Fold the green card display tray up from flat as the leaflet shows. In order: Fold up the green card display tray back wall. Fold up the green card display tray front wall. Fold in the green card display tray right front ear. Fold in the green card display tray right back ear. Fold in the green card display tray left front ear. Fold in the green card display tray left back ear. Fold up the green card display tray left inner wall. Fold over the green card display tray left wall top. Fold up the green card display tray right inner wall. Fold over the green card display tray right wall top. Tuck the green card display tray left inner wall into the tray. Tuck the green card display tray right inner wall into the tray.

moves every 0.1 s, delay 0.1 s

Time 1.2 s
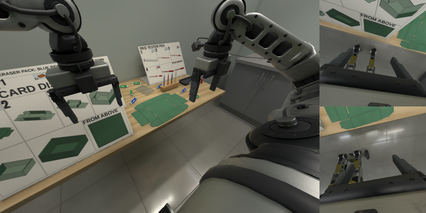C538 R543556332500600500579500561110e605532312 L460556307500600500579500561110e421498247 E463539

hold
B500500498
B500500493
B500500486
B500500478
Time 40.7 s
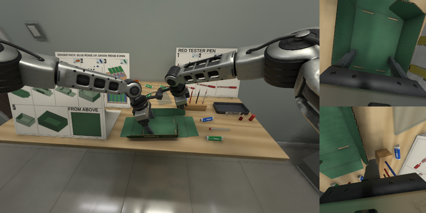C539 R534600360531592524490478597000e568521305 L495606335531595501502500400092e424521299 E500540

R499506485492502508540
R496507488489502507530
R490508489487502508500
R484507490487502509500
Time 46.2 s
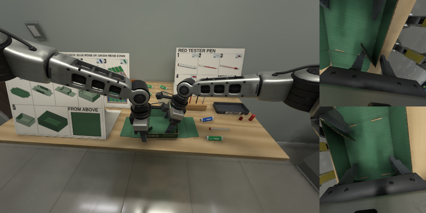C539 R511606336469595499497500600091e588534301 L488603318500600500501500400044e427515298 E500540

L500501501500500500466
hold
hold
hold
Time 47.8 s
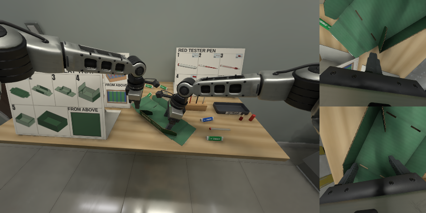C539 R511605338468595503502497600090e588533301 L474592356487598514498514401000e431516299 E500540

L496534509502499502540
L499527493497499501540
L500512484492499500532e501504501
L503504482491499498500e498499499
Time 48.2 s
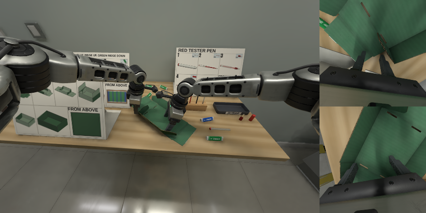C539 R511605337468595502500497600091e588533301 L472602358484598512499512401044e434523302 E500540

L505501484493499496500
L509501489494499495500
L515501494495500496500
L520501497497500496500
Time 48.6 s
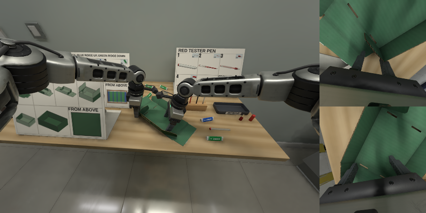C539 R511606337468595502498497600091e589533301 L474603352490599502501502400042e433523302 E500540

L526502497498500495500
L534502497499500493500
L541501496500500492468
L538500495e515500502
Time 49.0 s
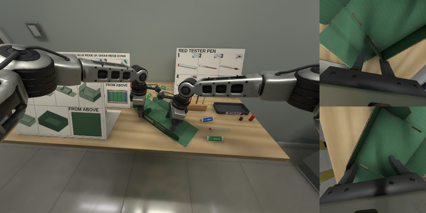C539 R514606336471596501497499600090e590533301 L479603353495600501501501400041e435526303 E500540

L531499495499500495500e512498501
hold
L510499499500500498497
hold
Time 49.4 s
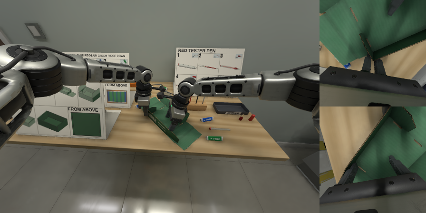C539 R513606337471596501499499600091e589533301 L485603352498600500502500400010e438526303 E500540

L510495499
L510476499
L509458499500500498495
L503463498502494499500
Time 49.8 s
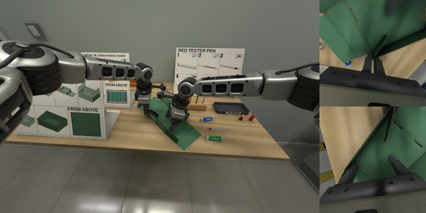C539 R513604337470595502499497600090e589532301 L486599351497600500502500400007e438525303 E500540

L498479497503487500500e493480494
L493488497504484501500
L492489496504483501495
L492491495503483502500
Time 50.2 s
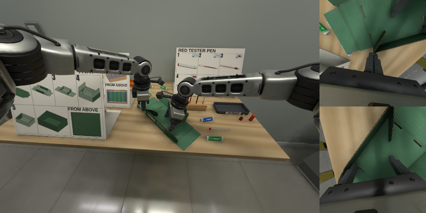C539 R512606336470595501497498600091e589532301 L483592349494600505520506402000e436518301 E500540

L487501496503483504500
R500501501500500500500 L500501501500501500500
L506500503498508498500
hold
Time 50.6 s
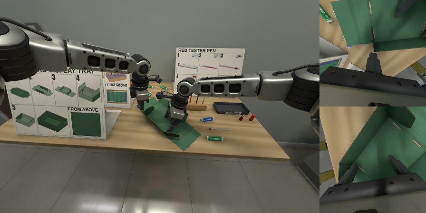C540 R512605336470595499497500600091e588533301 L482591348492600506530508405000e434515300 E500540

L500500500
hold
R500502500499500500460
R498500501499500500460 L500498500
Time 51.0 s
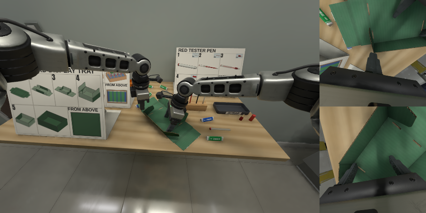C540 R512606336469595500497499600091e588533301 L482591348492600506529508405000e434515300 E500540

R496498501500500500472 L500494500500500500540
R497487501 L502494498501505499500
R500473501 L504498495503512498500
R507465500 L505500493503516498500e493495497
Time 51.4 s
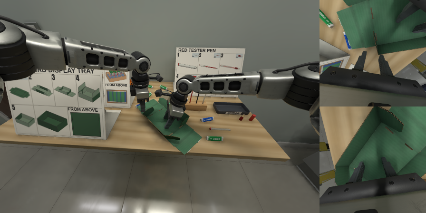C540 R511602337469595499497500600050e587532301 L482589348494600507524509403040e433514299 E500540

R513462498 L506501493503517498500
R518469495500500496500e511480492 L507501493504517498500
R520479492499501490500e504478494 L506501493504517498500
R521485490499501487500e499479496 L505501493503517498500
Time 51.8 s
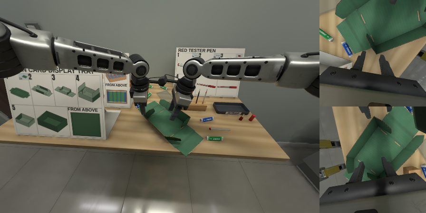C540 R517587335474596500497499600050e592525298 L485589345499599514499514401040e429513298 E500540

R521486490499501486500 L506501492503516498500
R522486490500501486500 L507500492503516498500
R521486490500501487500 L506500493504517498500
R515490493500501491500 L506501492504517498500
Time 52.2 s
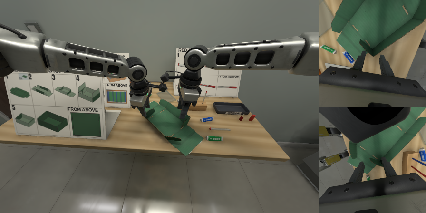C540 R527581331494600500499500600050e592516296 L488589341506598518474519405040e425513297 E500540

L506501492503516499500
R501500500 L506501492503516498500
L507501492503517498500e493500497
L506501492503517498500
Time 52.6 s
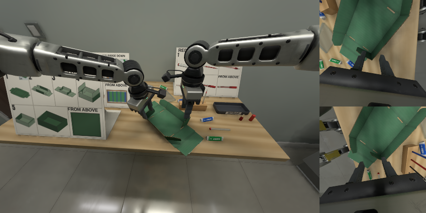C540 R529579330500600500499500600050e592513295 L491590338514597521451525416040e422514295 E500540

L506500492503516498500
L506500492503516498500
L506501493503515498500
L504501494502511499500
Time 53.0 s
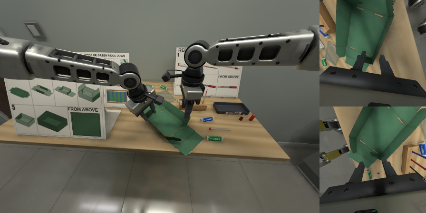C540 R529579330500600500499500600050e592513295 L493590334522595521433531433040e419515294 E500540

L502500497501505500500
hold
hold
L500500500500500500500
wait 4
R500499499 L499500499
hold
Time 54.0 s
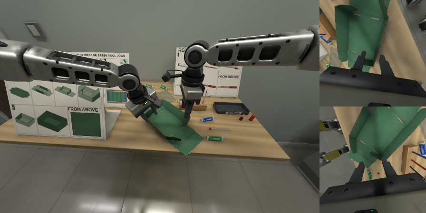C540 R529579330500600500499500600050e592513295 L494590333524595521428532438040e418516294 E500540

hold
hold
L502507489503500497494
L503514479505501494490e491503496
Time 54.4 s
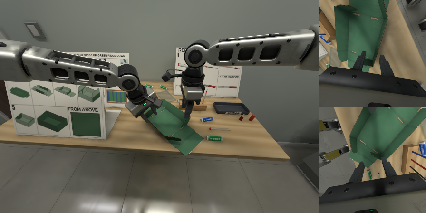C540 R529578329500600500499500600050e592513295 L494590332525594522428533438040e417516294 E500540

R499500500 L505520486503501495500e496506500
L508523500501500498500
L507520504
L504512503
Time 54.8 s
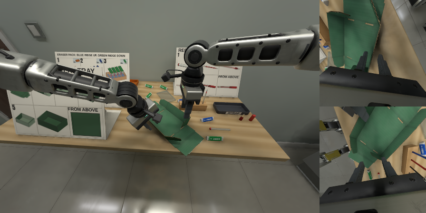C540 R529578329500600500499500600050e592513295 L497599328530592525430539440030e416519294 E500540

L501505502
hold
hold
L500501499500500500470
L500500500
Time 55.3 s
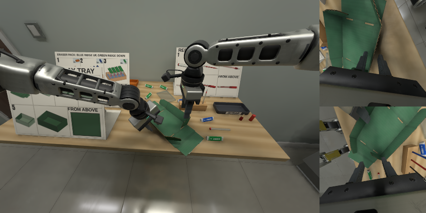C540 R529578329500600500499500600050e592513295 L497601329530592525430539440030e418521296 E500540

hold
hold
L500500500
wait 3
L500499500
L500496500
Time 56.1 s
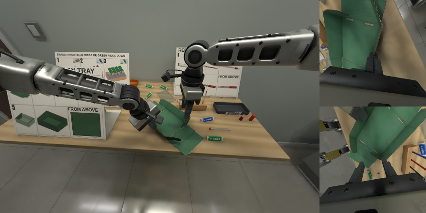C540 R529578329500600500499500600050e592513295 L498601329530592525430539440001e418521296 E500540

L500492499
L497486497
L495481496
L497486497
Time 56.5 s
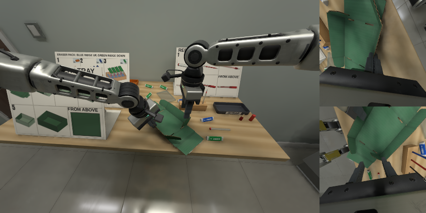C540 R529579329500600500499500600050e592513295 L497598328530592525430539440001e417519295 E500540

L499494498
hold
hold
hold
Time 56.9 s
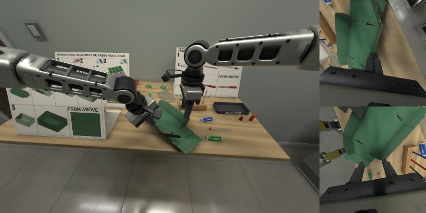C540 R529578329500600500499500600050e592513295 L496594327530592525430539440001e415517293 E500540

R502501498500500499460 L496500488500497500500
R504502495500500499460 L492500476500494500500e493492494
R505502494500500500460 L491500473500489500500
R506502495500500500485 L494500476500486500500
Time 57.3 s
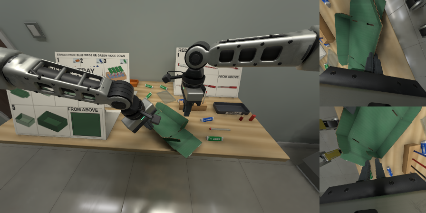C540 R530579328500600500499500600003e593513295 L494594321528592527434539436001e414516292 E500540

R505502496 L499501482500484500500
R505502495 L503500487500482500500
R505502495 L507501490500482500500
R505502495 L509501494499482500500
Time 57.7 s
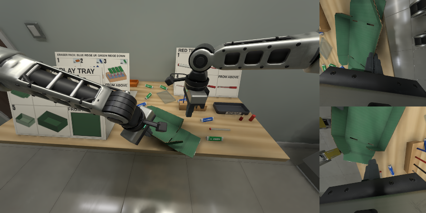C540 R533580326500600500499500600000e596514293 L494594313520592534453540421001e416515293 E500540

R505502495 L510502496499482500500
R505502495 L512503498500482500500e528499510
R505502495 L513505501500482500500
R505502495 L513505503500482500500
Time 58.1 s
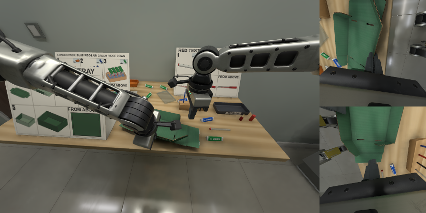C540 R535581324500600500499500600000e598514292 L499595312510592538476539411001e426515297 E500540

R504502495 L512506504500484500500
R504502495 L510508504500487500500
R505502495 L507509504500490500500
R505502495 L504510503500494500500
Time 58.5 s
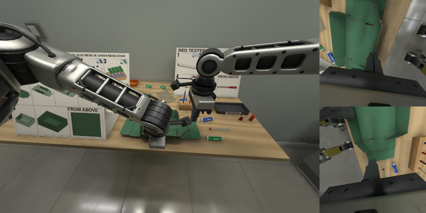C540 R537582322500600500499500600000e600515291 L504598314501592539497539408001e437517301 E500540

L501508501
L500506500
L500504500500500500500
L500501500500500500529
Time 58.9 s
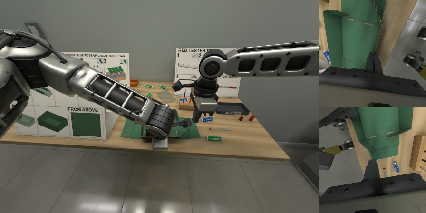C540 R538582321500600500499500600000e602515290 L504602314500592539501539408001e440520302 E500540

hold
L500499500
L500498499
R500501499 L500494498
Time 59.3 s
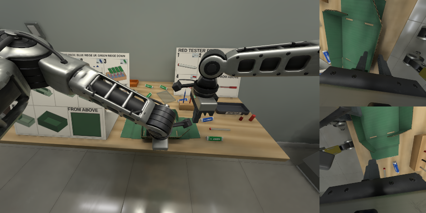C540 R538582321500600500499500600000e602515290 L504601314500592539500539408030e440520302 E500540

R500503496500500499500 L500478491
R499506492500500497500 L499466487499500499500e494476492
R498507490500499496500e494496503 L496476501495500496500e479488493
R498508491500500497500e494496503 L493493518489501492500e466507495
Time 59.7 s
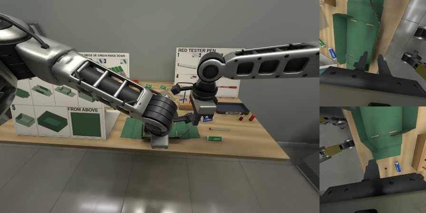C539 R538584318503600500499500600000e601515290 L504591311501592538501538408030e438514300 E500540

R498508492500500497500 L490502526487502490500
R498508491500500496500 L491503527487503490540
R498507490500500496500 L491502526487502490540
R499507491499500497500 L490501526487502490540
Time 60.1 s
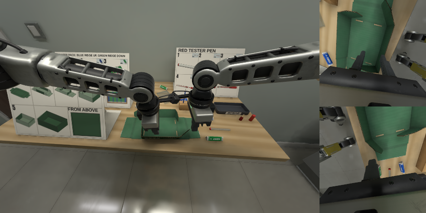C540 R537588314509600500499500600000e598514292 L500591322516597519502519402059e424520298 E500540

R499508491499500497500 L490501527487502490521
R498508491500500497500 L492504525489502491500
R498508491500500497500 L495519515493502494500
R498507491500500497500 L498534505e501519502
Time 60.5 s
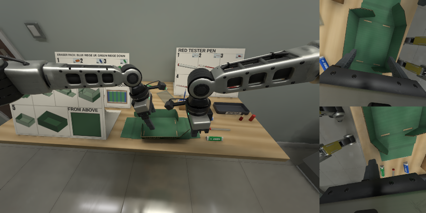C540 R536591310513599500499500600000e596514293 L496593332530595501501501400091e417529297 E500540

R499504494500500498500 L500532500e503512502
L500522499
L500516500
L500514500
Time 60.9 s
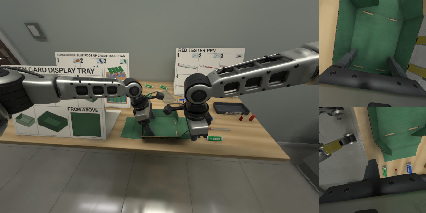C540 R536593308516599500499500600000e594514295 L496606333531595500500500400091e418535298 E500540

L500511500
L500512500
hold
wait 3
R500500503
